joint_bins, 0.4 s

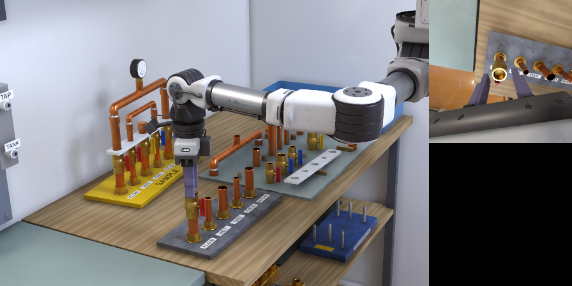R joints -92 88 88 97 93 93 150, 624 367 139, 0 1 -100, 42 -91 -1, 42. Torso joints 683. Base. Camera -157 1541 756, 49 -80 -34, -86 -51 -4

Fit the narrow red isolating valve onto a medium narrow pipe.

131 133 119 160 119 136 92 84 125 128 128 128
